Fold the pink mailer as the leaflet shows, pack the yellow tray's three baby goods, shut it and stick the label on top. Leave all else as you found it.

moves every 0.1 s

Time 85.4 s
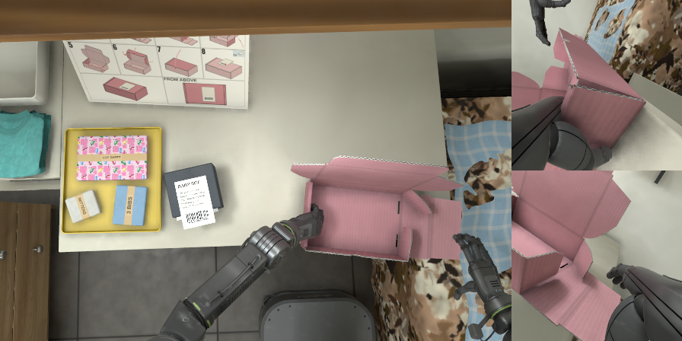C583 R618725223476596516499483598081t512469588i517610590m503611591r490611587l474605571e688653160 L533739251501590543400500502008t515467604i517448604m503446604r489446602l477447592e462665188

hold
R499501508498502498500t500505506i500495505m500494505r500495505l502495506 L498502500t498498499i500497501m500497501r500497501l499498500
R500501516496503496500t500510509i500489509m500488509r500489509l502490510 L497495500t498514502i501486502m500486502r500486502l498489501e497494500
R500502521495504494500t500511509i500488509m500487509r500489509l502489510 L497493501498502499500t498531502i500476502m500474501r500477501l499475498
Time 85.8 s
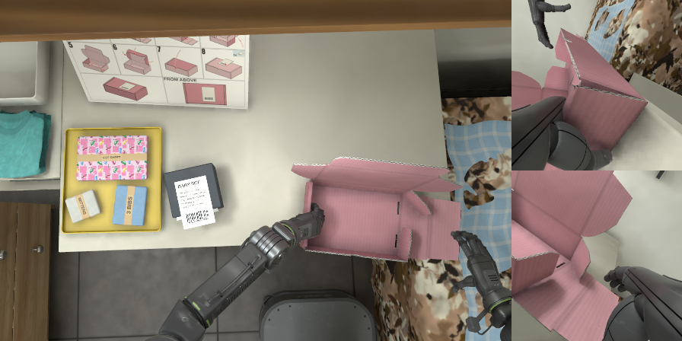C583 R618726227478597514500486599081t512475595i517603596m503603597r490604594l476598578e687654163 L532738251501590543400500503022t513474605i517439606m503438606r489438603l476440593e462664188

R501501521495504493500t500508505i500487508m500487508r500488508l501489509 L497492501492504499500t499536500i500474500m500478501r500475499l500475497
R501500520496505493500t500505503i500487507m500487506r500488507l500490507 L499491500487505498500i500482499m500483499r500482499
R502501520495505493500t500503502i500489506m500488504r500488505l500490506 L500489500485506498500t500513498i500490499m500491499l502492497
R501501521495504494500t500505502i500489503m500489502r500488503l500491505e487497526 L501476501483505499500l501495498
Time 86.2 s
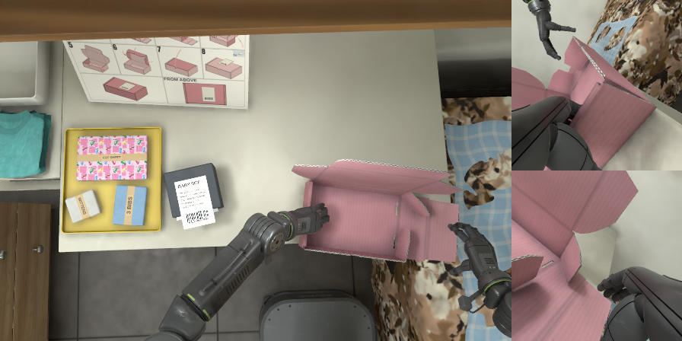C583 R619726233486599510505491599081t512482600i517590604m503589604r490591601l476586586e684654170 L532735251505595531400503507075t513504605i517417606m503417606r489416603l476419589e463665190

R501502521495504494500t500506504i500490502r500489501l500495503 L502462503481503500500
R500502521495504494500t500508503m500494500r500495500 L504450505481500501500
R500503521495505493500t500511503i500496500m500495500r500496500 L509448505481498501500e516474517
R496506520496504494500t500512502r500497500l500498501 L521457505486496502500e522476520
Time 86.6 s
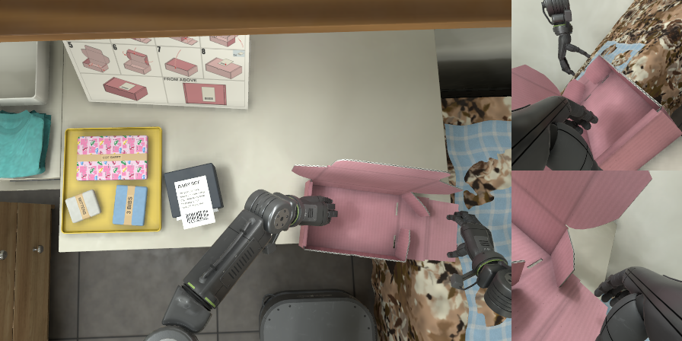C583 R620728241494600503509497600076t512491603i517579606m504580605r490581602l476581589e679653179 L533721252505600508400504508078t513506604i517415606m503415605r489415603l477417588e467658195

R492510519496504494500t500509501 L534471506491495503500
R487514515t500510501i500497500m500497500 L542493505495495503500
R483516510498501498500t500502500i501500500m500499500 L542512505498495502500
R481517505i500501500 L532532503
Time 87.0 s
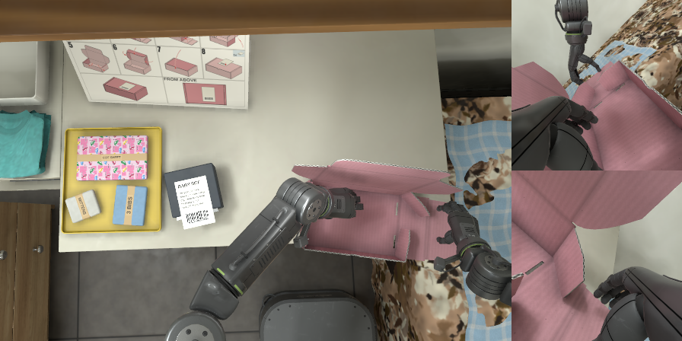C583 R615733247500600499513501599063t512502605i518577605m504577605r490579602l476580590e672655187 L548717255502600499400502501078t513506604i517415606m503415605r489415603l477417588e478655201

R481516503499500500500m500501500 L521545501e526526504
R486511501 L510553499e523530501
R493505500 L504553499e521530499
L501541498
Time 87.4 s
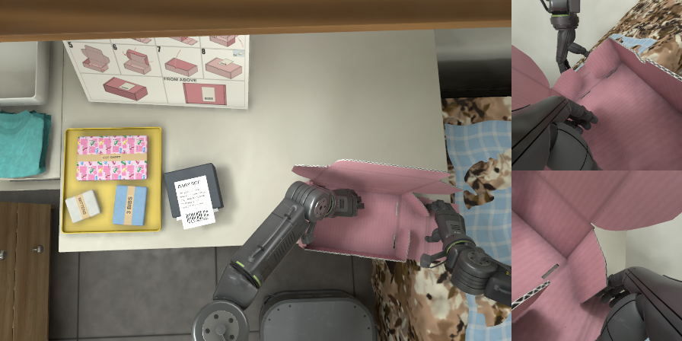C583 R611737248500600498513502599065t512500604i517578605m504578605r490579602l476580590e667658191 L552735255502600499400502501078t513506604i517415606m503415605r489415603l477417588e486664203

L500526499
L499515499
L499512499
L499509498
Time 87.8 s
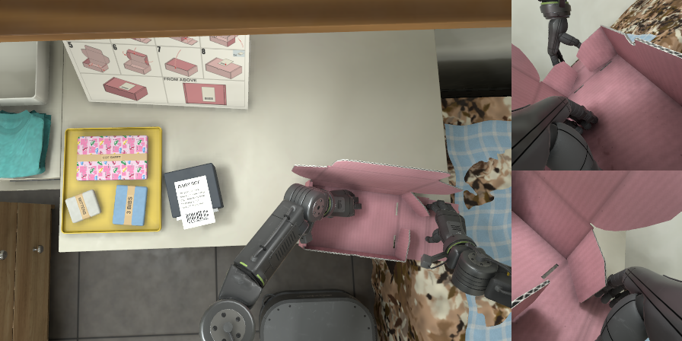C583 R611736247500600499513501599065t512500604i517578605m504578605r490579602l476580590e668658191 L552740255502600500400502501079t513507604i517415606m503416605r489415603l477417588e489669202

hold
hold
hold
Lt500498500
R490500500t500495500i500505500m500506500r500505500l500504498
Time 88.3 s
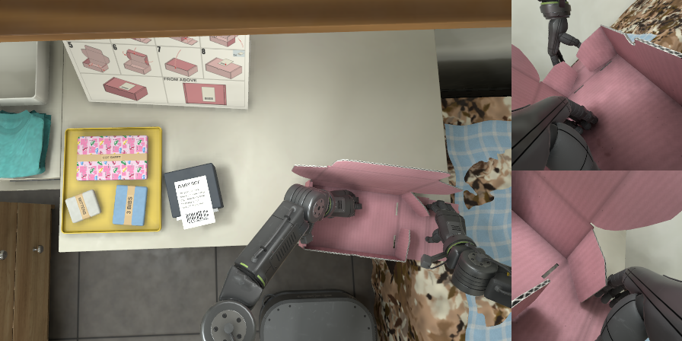C583 R611737247500600499513502599066t512500604i517579605m504578605r490579602l476580590e667658191 L552740255502600501400502501079t512508604i517416606m503416604r489415603l477417588e489669202

R474501500500501500500t500489499i500510499m500511500r500510500l500507497e482503515 Lt500497501
R459502500t500485496i500514496m500515497r500514497l501510495 Li501500499m500499502
R451503500501502499500t500484494i500513494m500517494r500515495l501512492 Lm500498502
R449503499t502483491i500519489m500514492r500514493l500513490 Lt500496501
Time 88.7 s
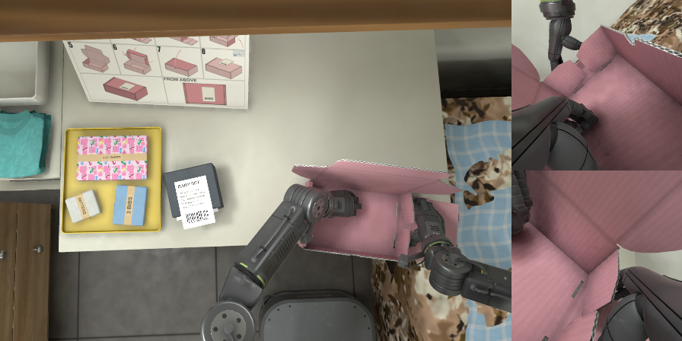C583 R597737247500600499514501599081t512483600i517594601m503597601r490595599l478590584e659661197 L552740255503600501400503500078t513507604i518416605m504416605r489415603l477417588e489669202

R449503499t500488492i500515489m500511493l499510492e461511521 Li500499500
R458502499500501500500t502492494i501511491m500507495r500508495e466508517
R471501500t501495495i503508493r500505496l499503497
R486502500t501496496i503506495l499503497
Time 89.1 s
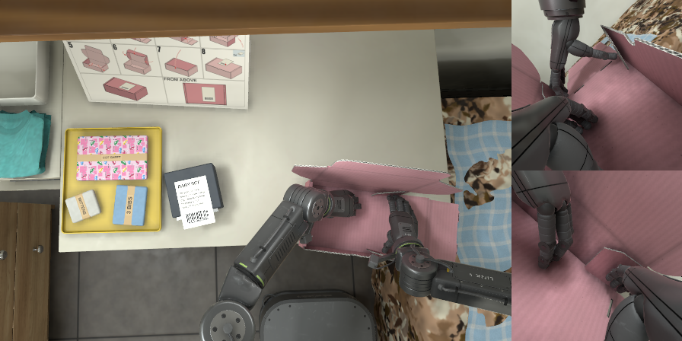C583 R584738247500600499516501599081t511474594i516607591m503605595r490605593l477598578e647664203 L552739255503600501400503500079t513506604i518415605m504415605r489415603l477417588e489669202

R495503501t500501500i501501500m500499500l499504496
R497504500t502508505i501496504m500497502
R497504500t502517509i501491506m500494502
R497504500t502524510i500488507m500493503 Lm500498501
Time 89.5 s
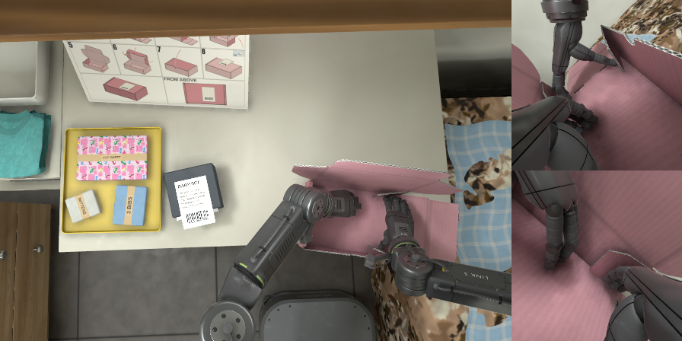C583 R582739247500600499516501599081t512485600i517601596m503601597r490606592l476601575e646665204 L552739255503600501400503500079t513506604i518415605m503415605r489415603l477417588e489669202

R498504501t501516506i500492504m500496501 Lt500496500
R506504500t501502501i500498501m500501500
R522502498501500500500t500492497i500502499m500504498
R536501496t500489496i501505498m500505498e529493487 Lt500496501
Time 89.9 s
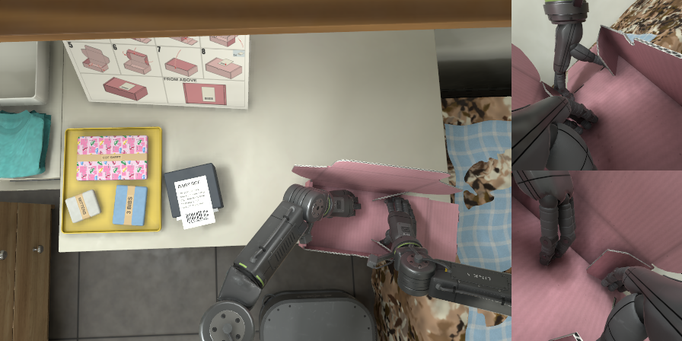C583 R586740247500600500516500599081t515490602i517597598m503600597r490606592l476601575e647665203 L552739255502600501400502500079t513506604i518415605m504415605r489415603l477417588e489669202

R543499493501499500500t498489495i501505498e535491483
R544496492502498500500t498491495i500505498m500503499e537489480
R543494490503497500500t499493496e537489477
R540491480505496502500t500493496i500504498m500502499
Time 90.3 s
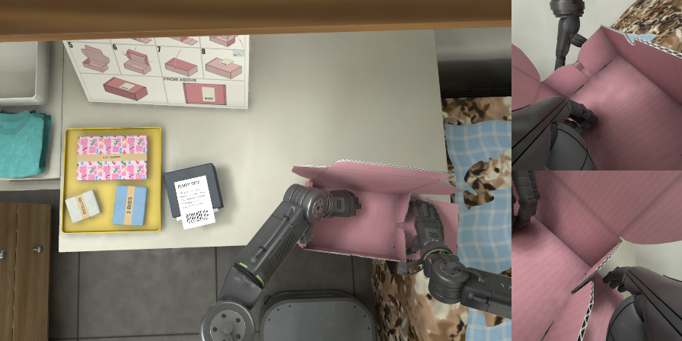C583 R601739244500600503513497599081t512479597i517602596m503604596r490606592l476601575e660662196 L552739255503600501400503500079t513507604i518415605m504415605r489415603l477417588e489669202

R536488465508496506500 Lt500495501
R533486451511496510500t500496498
R531485444512496512500t500498499m500501500 Lm499499501
R524487453510497510500
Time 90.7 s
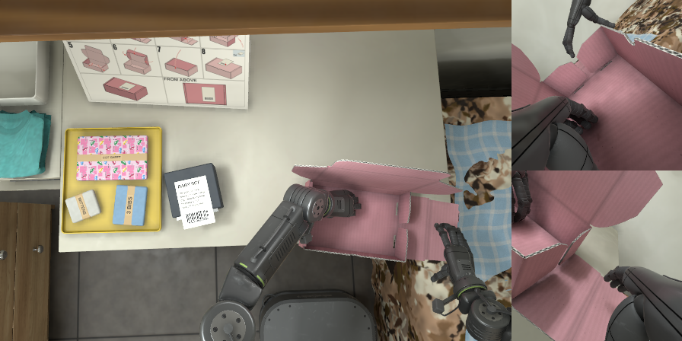C583 R612734230490599514509487599081t513474594i518605594m503605595r490606592l476601575e678660178 L552739255502600501400502500079t513507604i518415605m504415605r489415603l477417588e489669202

R514492472506498506500 Lt500495501
Lt501494502
hold
hold
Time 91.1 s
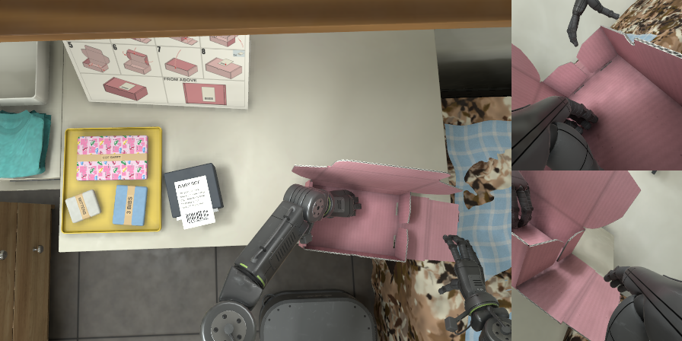C583 R615732223484597519508483598081t513474594i518605594m503606595r490606592l476601575e683659169 L552739255503600501400503501078t513506605i518415605m503415605r489415603l477417588e489669202

hold
R501506482502499499500t500495495i500505496m500505496r500505496l499504496e504501493
R504511463505497498500e506504484
R505515450507497498500i500504496
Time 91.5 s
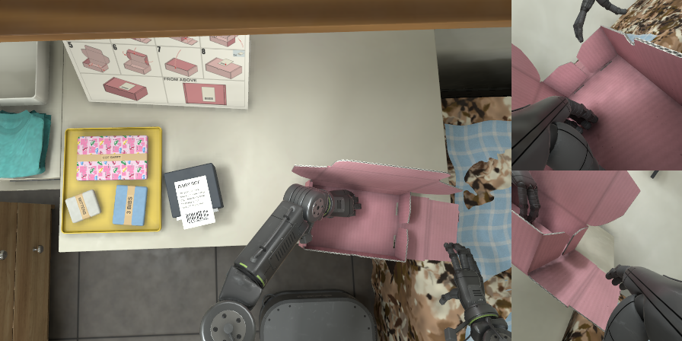C583 R617735216486597522506479598081t513469590i518609591m503610592r490610589l475603572e684659167 L552739255503600501400503501078t513506605i518415605m503415605r489415603l477417588e489669202

R505517449508496498500l499503497
R504526457509497499500
R502536467510497500500 Lm499498502
R498546482511497501500e488537498
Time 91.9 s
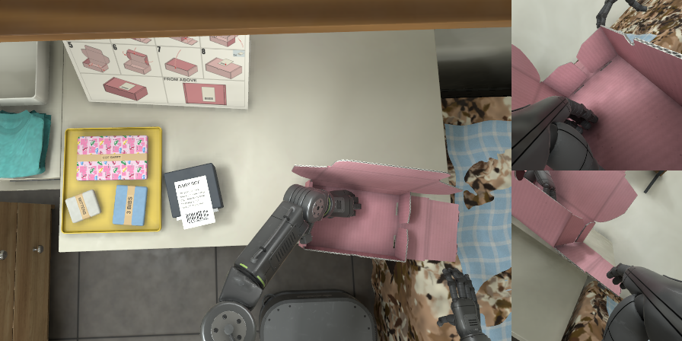C583 R618745201486593533502467595081t513469589i518610590m503611591r490611588l474605570e685665161 L552739255503600501400503501078t512506605i518415605m503415605r489415603l477417588e489669202

R497548495511498502500e484540500
R498535509508499502500
R501517520 Lm500499501
R503505526 Lt501495501
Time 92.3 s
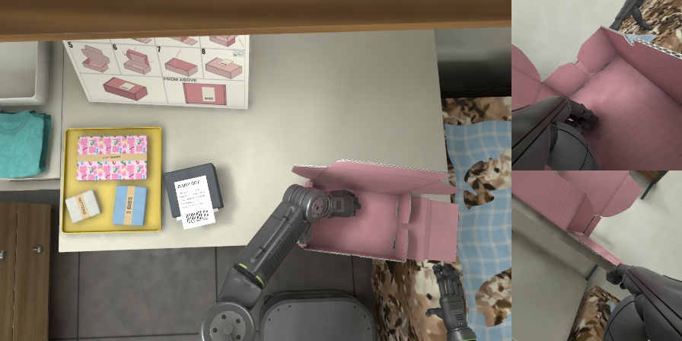C583 R618756205483590541502459591081t513469589i518610589m503611591r490611588l474605569e680676162 L552739255503600501400503501078t513506605i518415605m503415606r489415603l477417588e489669202

R503499527
R502487519 Lt501495500
R500475510
R498467503
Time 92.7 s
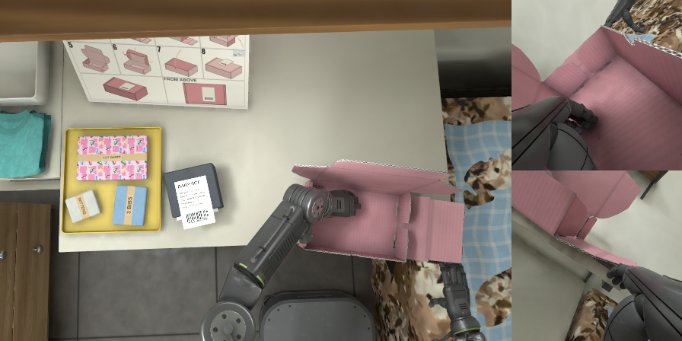C583 R618751211483590540502459591081t513469589i518610589m503610592r490611588l474605569e681673163 L552739256503600501400503501079t513506604i518415605m504415606r489415603l477417588e489669202

R495465501500499500500m500501499 Lt500495501m499499500
R493465501499498499500
R493465501497496498500
R494467500492492495500 Lt500494502
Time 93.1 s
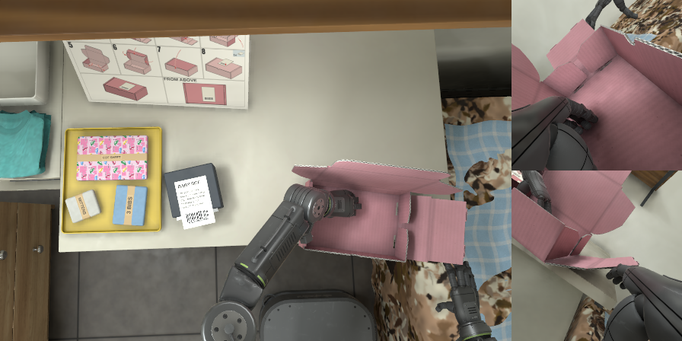C583 R616740211483591539499461592081t513469589i517609590m503611591r490611588l474605569e685667160 L552740255502600500400502501079t513507604i518415605m503416605r489415603l477417588e489669202

R497469499487487492500
R498470499483484490500i501502499
R499472499483484490500
R498480499488488493500i501502499 Lt501493501
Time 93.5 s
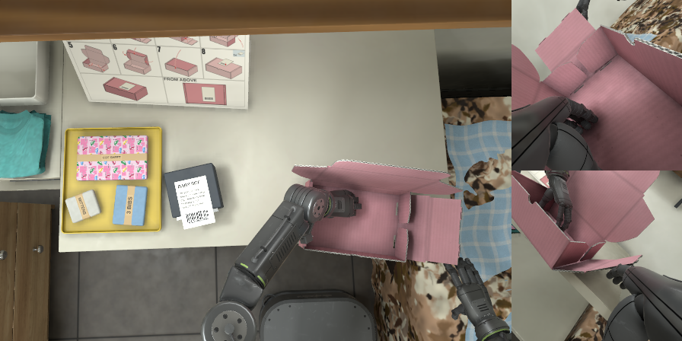C583 R616728210490598517478481596081t513469589i517610590m503611591r490611588l474605569e689657157 L552740255502600501400502501079t513506604i518415605m503415605r489415603l477417588e489669202

R498490499
Ri501502499 Lm499498502
hold
Ri501501499 Lt500493502
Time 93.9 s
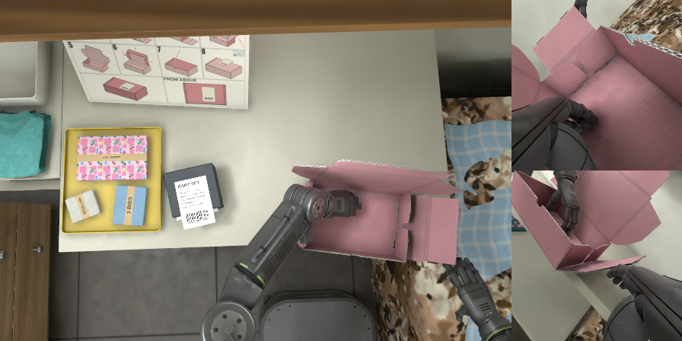C583 R616727210491599513474485595081t513469589i517611590m503611591r490611588l474605569e689655156 L552739255502600501400502501079t513506604i518415605m503415605r489415603l477417588e489669202

R500498501500498499500t500503502i501496503m500497502r500497502l501498503
R502489509496486495500t500508507i500489508m500491507r500492507l502494507
R503478518493472492500t500511509i500487510m500488509r500488509l502491510
R501474526494462492500i500487509m500488509r500488508l502490510e501480506
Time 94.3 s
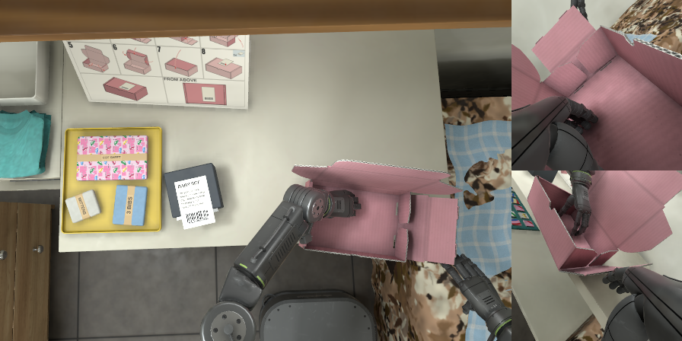C583 R617723213496600507454492589081t513477596i517600598m503601598r490601595l476598578e690652156 L552739255503600501400503501078t512506605i518415605m503415605r489415603l477417588e489669202

R498475529496458496500t500506504i500487508m500488508r500487508l501489509e499480514
R495480533500458501500t500504502i500486506m500488505r500488506l500490508e495485522 Lt501494501
R492484537503460505500t500505503i500486504m500487503r500489503l500491506e491488530
R486487541506462509500t500506503i500489501m500488501r500489501l500490506e486496537
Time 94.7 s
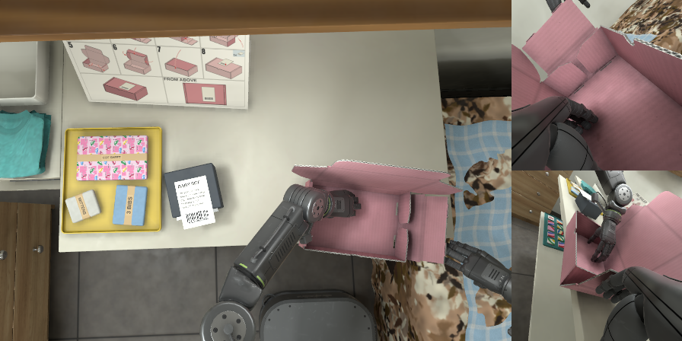C583 R615717223494600503420493560081t513482600i517585605m503587605r490588602l476587586e688646163 L552739255503600501400503501078t512506605i518415605m503415605r489415603l477417588e489669202

R481491544507463511500t500508504i500491500m500489500r500488500l500490505e481507542 Lm500499501
R475494542507467514500t500508503i500489500m500488500r500487500l500490504
R471498537506472517500t500511502i500489500m500488500r500488500l501490502
R467501528505480518500t500511501i500495500m500495500r500495500
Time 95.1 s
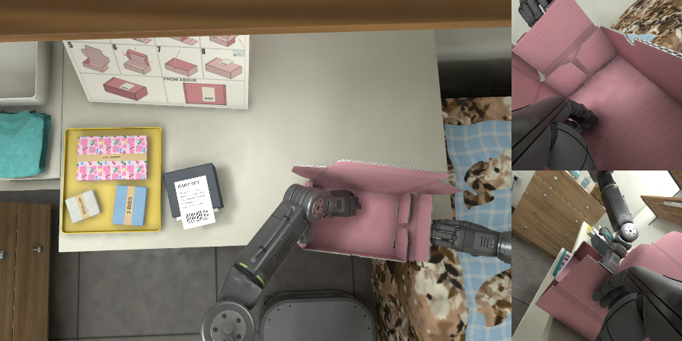C583 R606714239474596505405474519062t513495604i517569605m503569605r490571602l477572592e680651177 L552739256503600501400503501078t513506604i518415605m504415605r489415603l477417588e489669202

R466505519504488518500t500511501i500496500m500496500r500495500l500495500
R466510511503495517500t500512500e482537512
R468514506503498516500t500504500i500499500m500499500e484541504
R472516504502500511500t500509500i500494500m500498500e485538501
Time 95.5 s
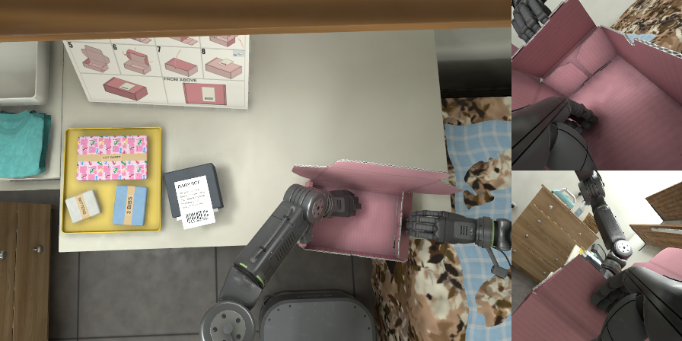C583 R594717243454589505412454510047t513506604i517564605m503566605r490568602l477569592e673663183 L552739255503600501400503501078t513506604i518415605m504415605r489415603l477417588e489669202

R477518503t501520498i500491499m500495499e486528502
R484517502500501497500t502532493i500487497m500493498e489513506
R491517501499501490500t500499500i500507501m500503501 Lm499499500
R494517500498500485500i500511501
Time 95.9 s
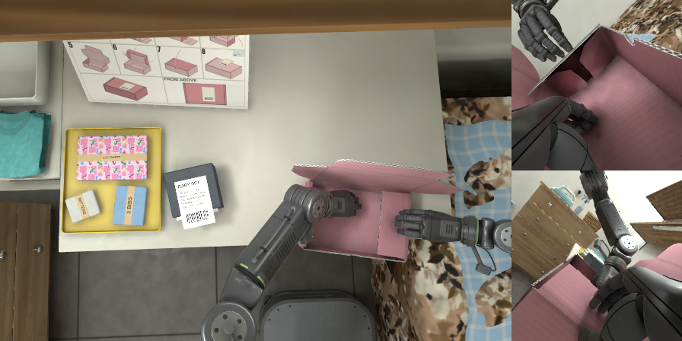C583 R590722244458590505410457511031t513518604i517560605m503563605r490568602l477569592e670669185 L552739255502600501400502501079t512507604i518415605m503416605r489415603l477417588e489669202

R494519500497499483500t499489502i500514501
R496517500498500482500t500493501i500508500 Lm500497501
R498515500498500481500t500496500i500501500m500501500 Lt501493502
R499517499498500480500t500501500i500497500
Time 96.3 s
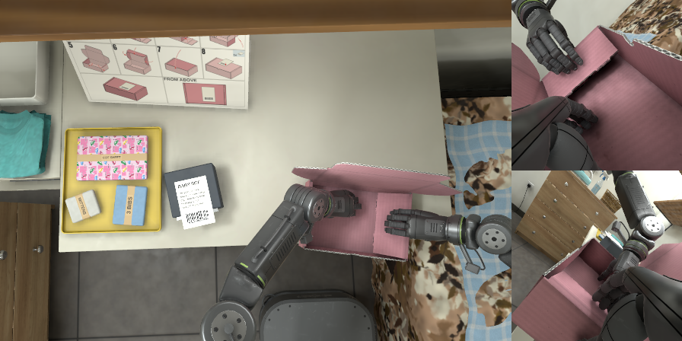C583 R588728244478598503403478512048t512509605i518570605m503568605r490568602l477569592e666665190 L552739255502600501400502501078t513505605i518415605m503415605r489415603l477417588e489669202

R500518500497500479500t500503500
R502518500497500480500
R503516500497500481500e483483518
R503511500498500487500i500498500e487488513
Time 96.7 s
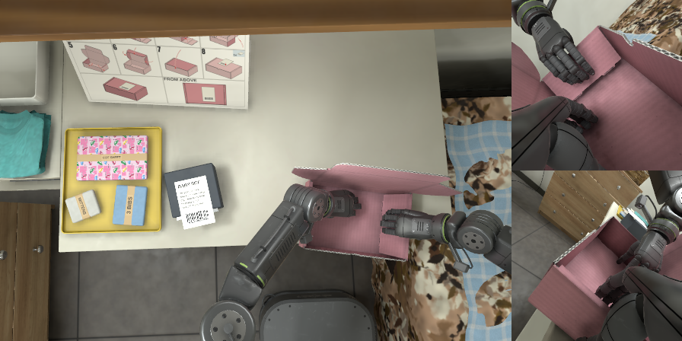C583 R589734244499600500401499512044t513511605i518568605m503568605r490568602l477569592e661659196 L552739255502600501400502501077t513505605i518415605m503415605r489415603l477417588e489669202

Re493493507 Lt500495501m499499502
R501502500500500497500m500498500 Lt500496501
hold
Lm499500501
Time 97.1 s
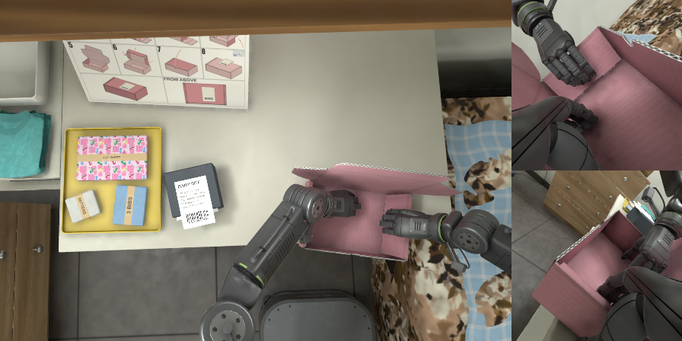C583 R590735244505600499401506512043t513512605i518567605m503567605r490568602l477569592e659657198 L552739255503600501400503501077t513505605i518415605m503415605r489415603l477417588e489669202

hold
R501501500501500500500t500503499m500499500r500497500l500497500 Lt501497500
R502501501505500500500t500508500i501500500m501500500r500492500l500492500
R503502503510500499500t500512500i501500500m501500500r500488500l500488500
R503502504514500499500t500511500i499500500m500500501r500494500l500488500
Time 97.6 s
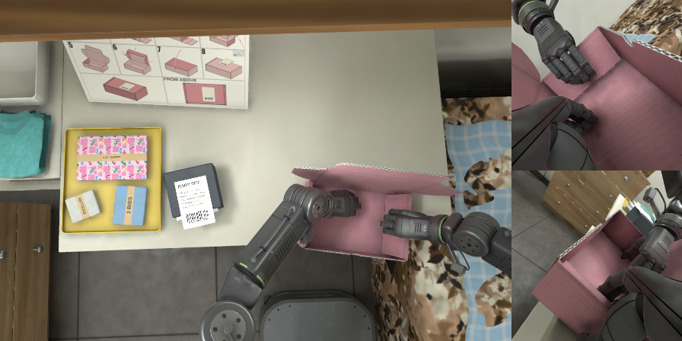C583 R590735244506600505401505512036t513518605i518567605m504567605r490563603l477561592e660657198 L552739255502600501400502501078t513506604i518415605m503415605r489415603l477417588e489669202

R503501504515500499500t500511500i499500500m499500500r500502500l500489500
R503501504515499499500t500502499i499497500m499498500r500499499l500505500
R503501504515499500500t501512496i500491499m500495499r500497499e505492498
R503501504513500502500t502523490i500485498m500492498e505496497
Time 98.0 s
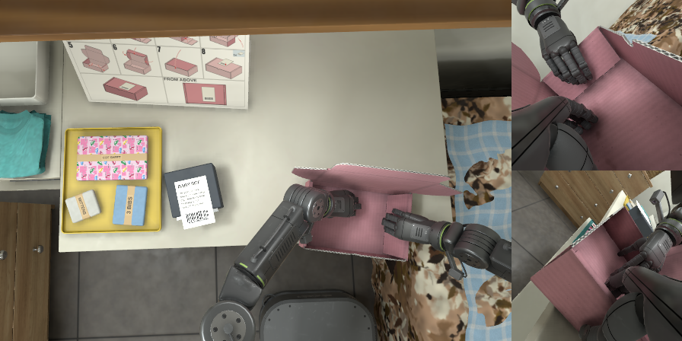C583 R591735246507598521401504512029t513525605i517567605m503566605r490563602l477558592e662655196 L552739255502600501400502501078t513506604i518415605m503415605r489415603l477417588e489669202

R502501503510500504500t503527487i500483496m500492497r500496499 Lm500499501
R502500503508501505500t502524488m500494498r500496499
R501500504508501506500t502525489i499483496m500493499r500496499l500498500
R501500504508501506500t501524489
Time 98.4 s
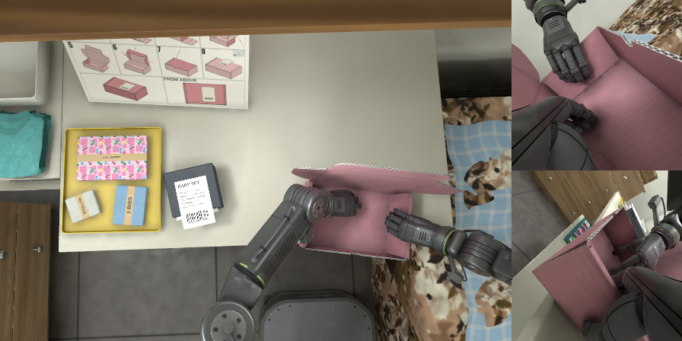C583 R593736247502594534401497513020t514530603i518562605m503562604r490560602l477562592e665655194 L552739256502600501400502500078t513506604i518415605m502415605r489415603l477417588e489669202

R501500504508500506500r500496499
R501500504508500506500r500496499l500498500
R500500504508500506500 Lm502499501
R499501504505501501500i499488496r500496499 Lt500495501m503499501
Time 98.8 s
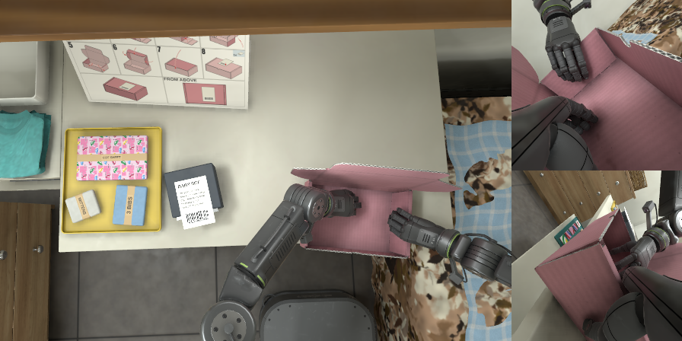C583 R593736248496591541401490512015t514532602i518559605m503559605r490559601l477560592e668658191 L552739256502600501400502500078t513506604i518415605m501416605r489415603l477417588e489669202

R499502504502501496500t502521490i499489497
R498503504500500491500
R498505503500500490500r501496499 Lt501495502m503500501
R498507503
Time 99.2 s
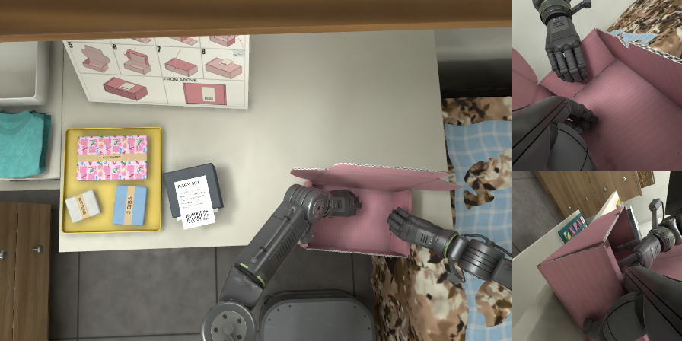C583 R593736249501590544401496512013t514533602i518558604m503558604r490557601l477559592e668661190 L552739256502600501400502500079t512506604i518415605m502414605r489415603l477417588e489669202

R499510503 Lt501495501
R500512503r500497500 Lt502495501m503501501
R500514503t503522489i500489497r500498500
R500517503 Lm502502501
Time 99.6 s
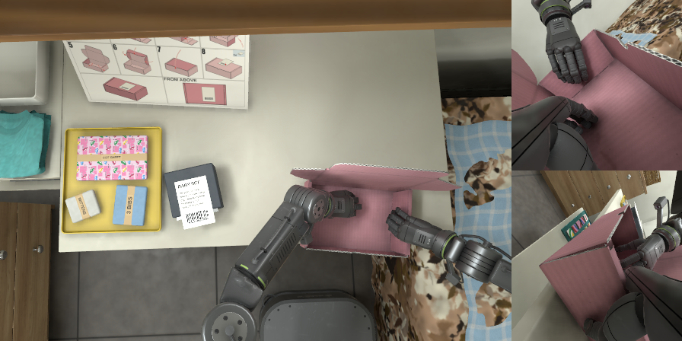C583 R593737248503589545401498512013t513533602i517558604m503558604r490557601l477559592e667662190 L552739255502600501400502500079t511506604i518415605m504414605r489415603l477417588e490669202

R500518503
R500517503 Lt504495501
R500514503 Lm501503501
R500507503498500498500
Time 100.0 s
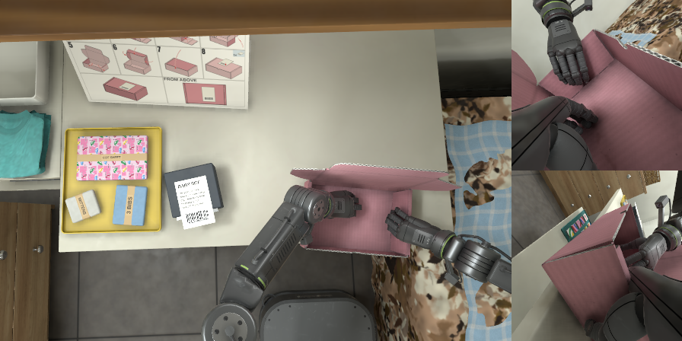C583 R593738249503589545401497512014t512532602i517558604m503558604r490557601l477559592e667663190 L552739255502600501400502500079t511506604i518415605m504414605r489415603l477417588e490669202

R500501503 Lt505494502
R500500503 Lm500504501
Lt505493502m499504502
R499501502
